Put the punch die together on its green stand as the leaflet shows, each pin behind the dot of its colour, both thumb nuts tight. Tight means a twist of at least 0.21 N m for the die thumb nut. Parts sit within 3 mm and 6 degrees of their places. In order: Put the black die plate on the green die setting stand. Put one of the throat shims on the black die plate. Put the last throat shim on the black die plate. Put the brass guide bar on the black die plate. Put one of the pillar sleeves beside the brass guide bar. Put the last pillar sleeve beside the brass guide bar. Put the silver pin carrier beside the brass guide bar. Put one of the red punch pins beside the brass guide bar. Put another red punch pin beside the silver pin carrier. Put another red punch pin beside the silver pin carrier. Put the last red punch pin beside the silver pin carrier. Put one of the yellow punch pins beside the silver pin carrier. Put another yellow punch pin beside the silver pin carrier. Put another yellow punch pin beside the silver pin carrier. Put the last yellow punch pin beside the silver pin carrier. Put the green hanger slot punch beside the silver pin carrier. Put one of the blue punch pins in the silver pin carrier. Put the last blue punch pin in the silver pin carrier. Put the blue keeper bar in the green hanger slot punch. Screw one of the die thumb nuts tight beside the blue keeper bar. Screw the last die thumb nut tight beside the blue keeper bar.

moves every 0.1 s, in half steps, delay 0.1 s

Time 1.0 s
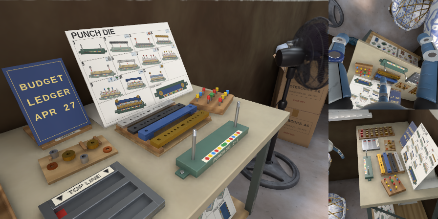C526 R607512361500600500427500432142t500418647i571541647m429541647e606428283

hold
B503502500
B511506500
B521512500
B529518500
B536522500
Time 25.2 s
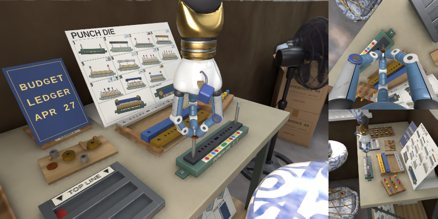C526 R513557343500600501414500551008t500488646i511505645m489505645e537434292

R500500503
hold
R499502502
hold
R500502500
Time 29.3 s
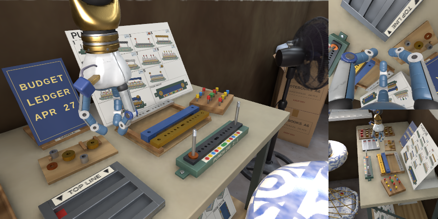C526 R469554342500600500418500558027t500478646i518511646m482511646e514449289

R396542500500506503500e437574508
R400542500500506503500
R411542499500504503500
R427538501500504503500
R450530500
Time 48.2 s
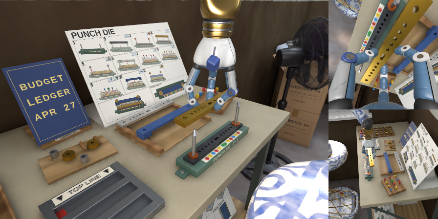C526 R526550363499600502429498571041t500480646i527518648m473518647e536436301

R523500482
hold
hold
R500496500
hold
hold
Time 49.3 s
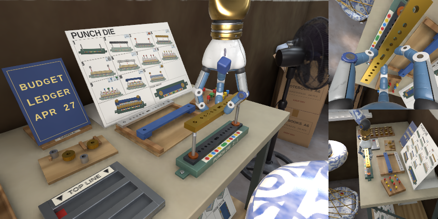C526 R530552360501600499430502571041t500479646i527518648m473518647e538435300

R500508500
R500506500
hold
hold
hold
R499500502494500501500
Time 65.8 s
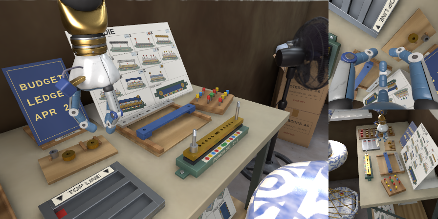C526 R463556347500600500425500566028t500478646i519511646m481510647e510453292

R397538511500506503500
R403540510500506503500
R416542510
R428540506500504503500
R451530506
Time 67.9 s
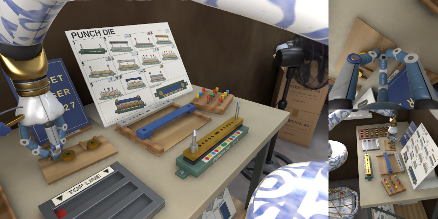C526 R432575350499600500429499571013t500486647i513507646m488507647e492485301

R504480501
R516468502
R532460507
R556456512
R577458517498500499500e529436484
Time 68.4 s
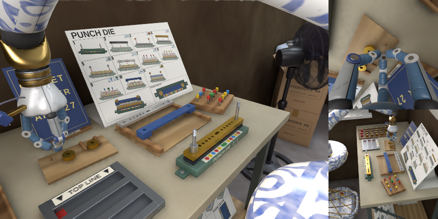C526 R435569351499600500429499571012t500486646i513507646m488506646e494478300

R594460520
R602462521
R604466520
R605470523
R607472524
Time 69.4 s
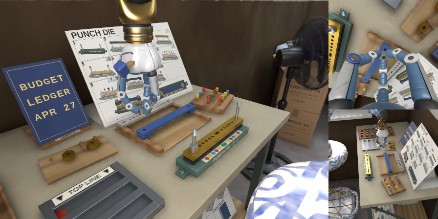C526 R488552363499600500429499571012t500486646i513507646m488506646e518447299

R608484526
R608486526e540478513
R608488523e538482513
R606490522e538484516
R611494525e537488520
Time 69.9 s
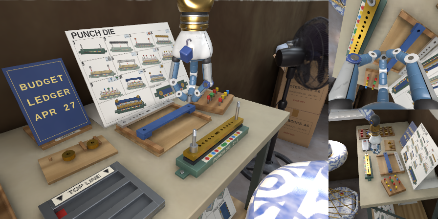C526 R516548369499600500429499571012t500486646i513507646m488506646e530439303

R607500524e532492524
R592506521e524496525
R577512517e514502525
R553516512
R532516507
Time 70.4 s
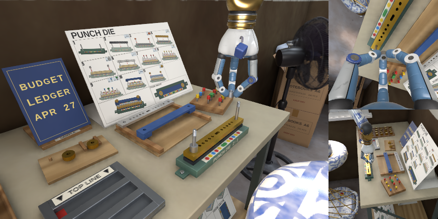C526 R543549375499600500429499571012t500486646i513507646m488506646e538437310

R516508502
R504502501
hold
Ri489492493m513495493
R500500500
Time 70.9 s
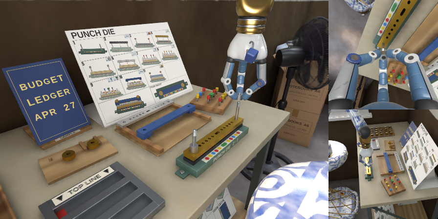C526 R547551376500600500429500571012t500486646i513507646m488506646e539438312

R503504500
R503506500
R502508501
R500508500
R500506500
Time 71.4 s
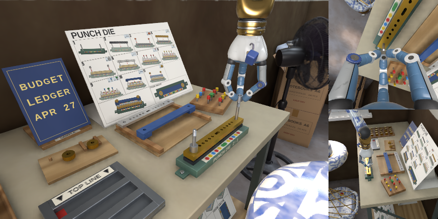C526 R547552376500600500430500571012t500486646i514507646m489507646e538439313

R500506500
R500508500
R500510500i487493493
R500510500
R500510500
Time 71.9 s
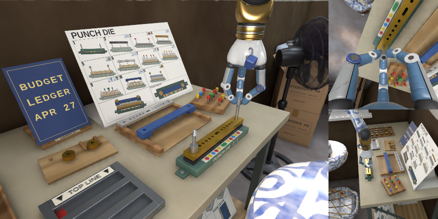C526 R547555376500600500429500571012t500486646i513507646m489507646e538440315

R500510500
R500512500
hold
hold
R500500500
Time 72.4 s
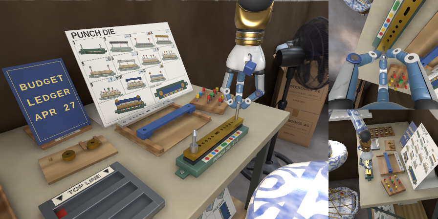C526 R547557376500600500429500571012t500486646i513507646m489507646e537441316

hold
hold
R500510500i487493493m512493493
R500526500
R500534500
R501532498
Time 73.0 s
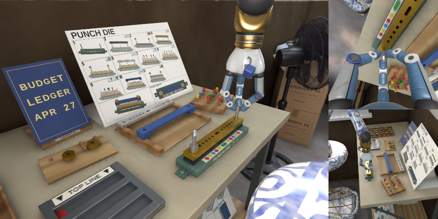C526 R547560377500600500430500571012t500486646i513507646m489506646e536442318

R500524500
R500516500
R500508500
hold
hold
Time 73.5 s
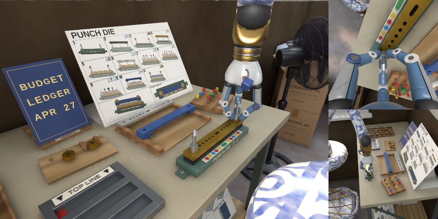C526 R547566376500600500429500571012t500486646i513507646m488506646e535444322

R500498500502500501500t500506498i491495496m509496496
Rt500502499i497498499m503499499
R500500500502500501500t500499500i501500500m499500500
R500498500t500499500i501501500m499501500
R500486500t500498499i502501499m499501499
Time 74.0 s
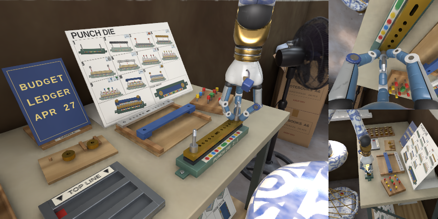C526 R547566377499600501430498571015t500485646i514508647m487507647e536444321

R500472500t500498499m498501499
R496456502t500494500i505503500m493504500
R486446505t500488501i510506501m489507501
R454462518t500484501i514508501m485509501e480500480
R422484532t500482500i516509500m484510500
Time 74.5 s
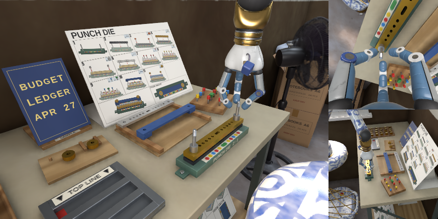C526 R545556377499600501430498571033t500475646i521512646m479512647e538440316

R403502540498498499500t500482500i517510500m484510500
R401510539t500484500i515509500m486509500
R401516539t500490500i509506500
R401520539502498501500
R401522539e449552522
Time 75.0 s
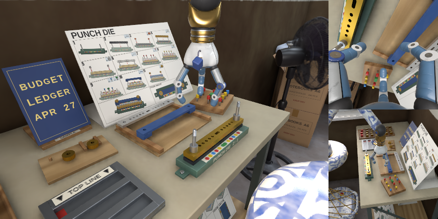C526 R519557387500600500429500570080t500452647i541524647m459524647e525448318

R403524537i501500500
R404528538502498501500
R409530539
R419530535
R434528525
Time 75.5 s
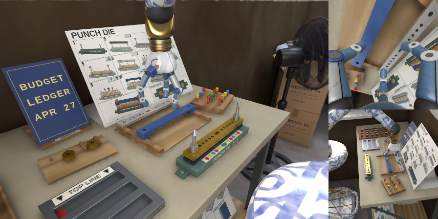C526 R494564397500600500428500569082t500451647i542524647m458525647e513464325

R454526518500498503500
R472520514
R487512508
hold
hold
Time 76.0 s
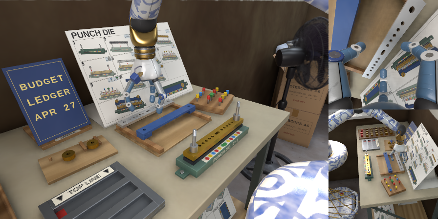C526 R485570400500600500427500569082t500451647i542524647m458525647e509474330

hold
R500504500
R498510499
R498516499
R500518500
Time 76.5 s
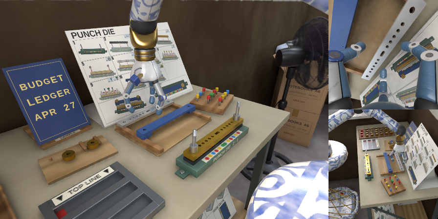C526 R484571400499600500427499568082t500451647i542524647m458525647e509474330

R502516501
R500512500
hold
hold
hold
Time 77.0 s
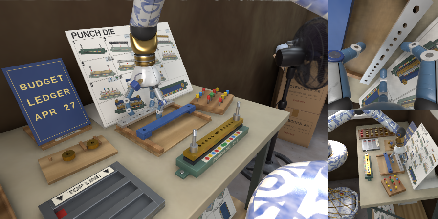C526 R484574400499600500427499569082t500451647i542524647m458525647e509476331

Rt500514501i490494500m510494500
Rt500507504
Rt500517499i490494500m510494500
Rt500522494i492495500m508495500
Rt500524492i494496500m505497499
Rt500519494
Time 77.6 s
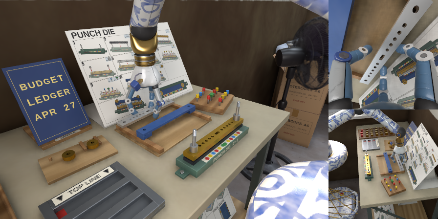C526 R484574400499600500427499569053t500470646i532518647m469518647e509476331

Rt500516494i495497499m503497499
Rt500516494i493494498m504494499
Rt500516493i492490497m505489498
Rt500516493i492485496m506484497
Ri492484496m507484496
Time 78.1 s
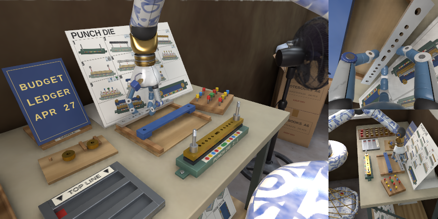C526 R484574400499600500427499568044t500482644i529521647m471521647e509476331

Ri492484496m508484496
R500498500
R500488500
R504476498
R516464485e501472478
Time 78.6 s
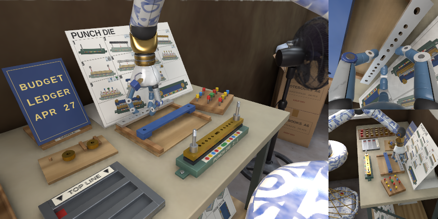C526 R484574400499600500427499569042t500481645i528519647m472519647e509475330

R533458469
R550452453500502500500
R566450442
R572454434
R576456432500502497500
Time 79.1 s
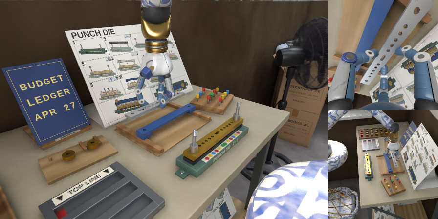C526 R495562391498600501428498569042t500481645i528519647m472519647e513461321

R577460430
R579462427498502499500e551438445
R579468427
R578472428498502499500
R572482436
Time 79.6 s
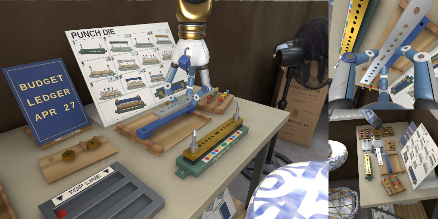C526 R515552372498600502429498570042t500481645i527519647m472519647e527442306

R561490445
R543500462
R527506477
R513506490
hold
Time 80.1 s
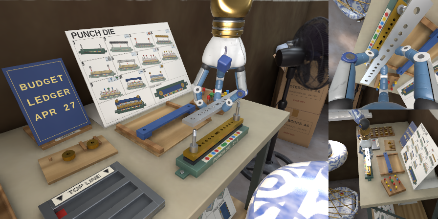C526 R529551360498600501429498571042t500481645i528519647m472519647e540434299

hold
hold
R501502498
R501506498
R501508498
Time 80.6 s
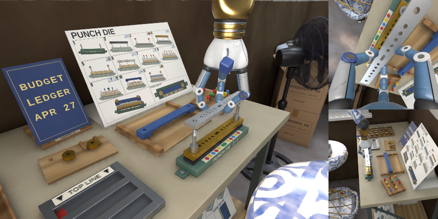C526 R530551360499600501429499571042t500481645i528519647m472519647e540434299

R500510500
R500510500
R500510500
R500510500
R500508500
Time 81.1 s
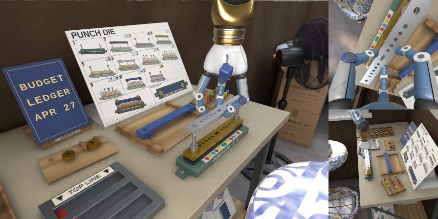C526 R530554360499600501429499571042t500481645i528519647m472519647e539435301

hold
hold
R500498500497500500500
R500502503493500500500
R499504504487500498500
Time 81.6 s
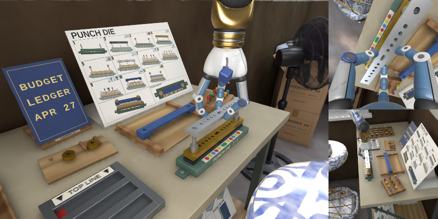C526 R530555359499600500430499571042t500481645i528519647m472519647e538435302

R499504504490500497500
R500504503494500498500e481510508
R502514501
R500524500
R501518498508500503500
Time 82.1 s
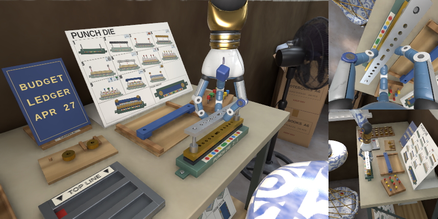C526 R530557360501600493429505571042t500480645i527518647m472518647e533439305

R501504496516500505500
hold
R501498498504500501500
R500500500
hold
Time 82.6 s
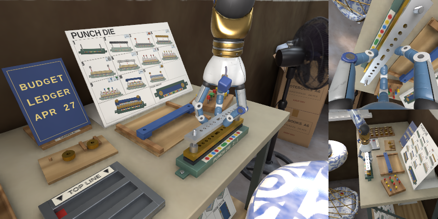C526 R530560360499600500429499571042t500480645i527518647m472518647e535437304

R500502500
R500512500
R500522500
R502520501
R500510500
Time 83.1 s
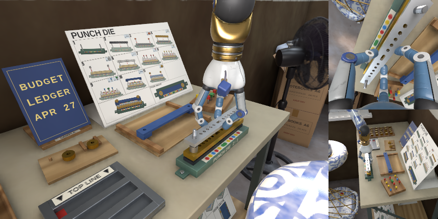C526 R530562360499600500429499571042t500480645i527518647m472518647e533438306

R500504500
hold
hold
R500498500
Ri501498500m500498500
Rt500508498i507501502m494501502
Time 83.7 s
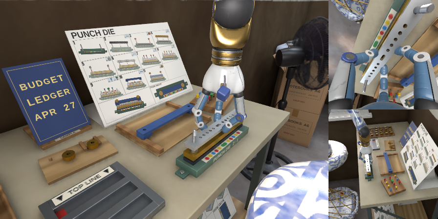C526 R530564360499600500429499571042t500480645i527518647m472518647e532439307

Rt500482507i520509504m480509504
R499500502t500454507i530514502m470514502
Rt500446502i536519498m464519498
Rt500458495i526514495m474514495
Rt500475494i515508496m485508496
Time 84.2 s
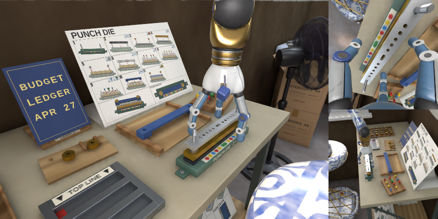C526 R530564360499600500429499571124t500434652i562536650m438536650e532439307

Rt500488496
hold
R500498500t500506500i498499500m502499500
R500494500t500512500i492495500m508496500
R500488500t500513500i490494500m510494500
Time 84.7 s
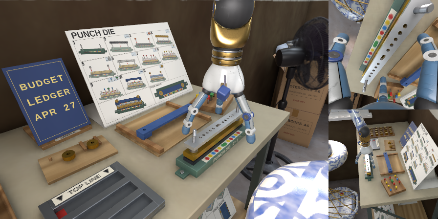C526 R530564360499600500429499571142t500421647i569540647m430540647e532439307

R500482503t500510499i491495499m509495499
R502476507t500506499i491495499m509495499
R507474518t500505500i490494500m509494500
R509476529t500505500i489494500m510494500
R511478536t500506500i489494500m511494500
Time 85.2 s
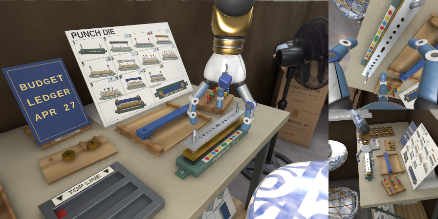C526 R531558362498600501429499571110t500435647i553531647m446531647e535437305

R511480538t500507500i490494500m510494500
R511484538t500508500i490494500m511494500
R512486541t500508500i490494496m511494497
R512488541t500508500i490494492m510494493e487514518
R513488540501500498500t500508500i490494488m510494489e486514519
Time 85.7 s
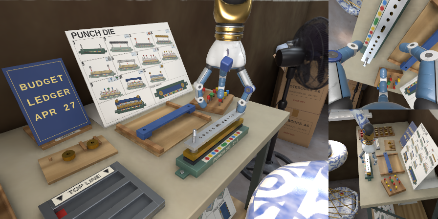C526 R534553373499600500429499571078t500447646i537522644m462522645e535439309

R512490541t500509499i490494490m510494489e493512522
R513490540t500512493i490494493m510494492
R513492542t500512490i490494497m509495496
R512494541t500512488i491495499m509495499
R512496541t500511492i496497500m504498500
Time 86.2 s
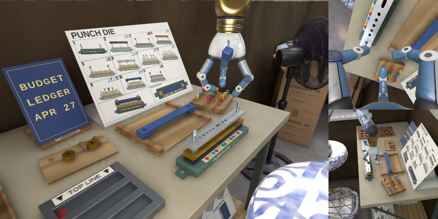C526 R537551384499600500429499571043t500464639i522513633m477513632e533442315

R513496542500500500500t500509496i496498500m504498500
R513498542t500507499m503498500
R513500542t500505500i498499500
R512502541t500504500
R513506542
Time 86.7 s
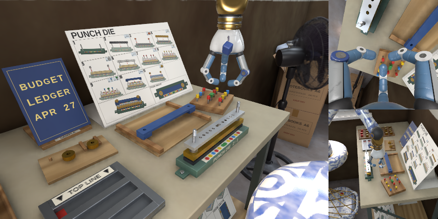C526 R540551395499600500429500571026t500476633i517510633m483510633e532447324

R512510541t500504498i496498498m504498498
R513514540t500502500i499500500m501500500
R513520537t500502499i498499499m502499499
R511524533t500504498i495497497m505497497
R507528528501502498500t500501501i502501501m498501501
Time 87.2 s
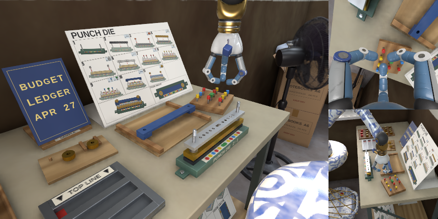C526 R544555406500600500429500571021t500480632i515509632m485509632e533453333

R506528519t500500501e492526521
R505526514i504502502m496502502e494520515
R502522507502500501500e497512510
R500518503
R502518501
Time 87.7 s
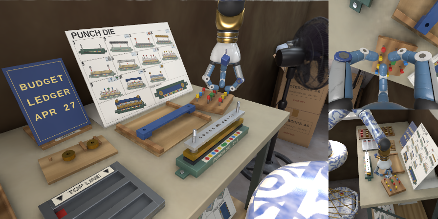C526 R544562410500600500430500571022t500481632i516510632m484509632e532460339

R500518500
R500516500
R500512500
R500510500
hold
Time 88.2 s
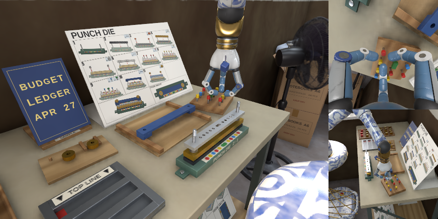C526 R545566410500600500430500571023t500481632i516510632m484509633e531461341

hold
hold
R498514499t500505500i496498500m504498500
R498526499500498500500
R498520499t500505500i496497500m504498500
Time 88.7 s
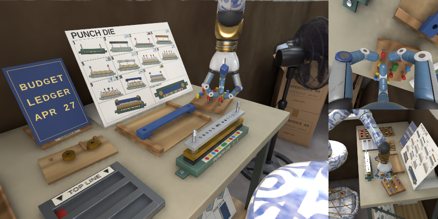C526 R544568410500600500430500571019t500483632i515509633m485509633e531462341

Rt500504500i496497500m504497500
Rt500504500i496497500m504497500
Rt500504500i496498500m504497500
Rt500504500i495498500m505498500
Rt500500499i498499498m502499498
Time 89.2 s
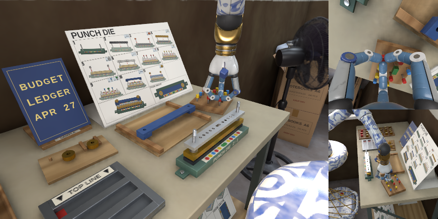C526 R544570410500600500429500571007t500489633i510506633m490505633e531463342

Rt500502498i496497496m504498496
R500500500t500502497i495497495m505497495
R500492500i496498497m504498497
R500480500t500503498
R500460500
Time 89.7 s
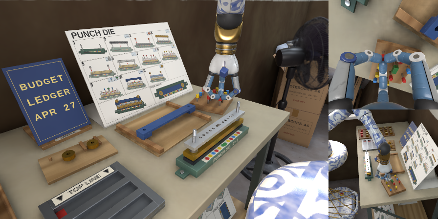C526 R544569410500600500429500571006t500489632i509505632m491505632e531463342

R500442500
R500420497500502500500
R497408488500504500500e503462462
R486408465500506500500
R474420441498508499500
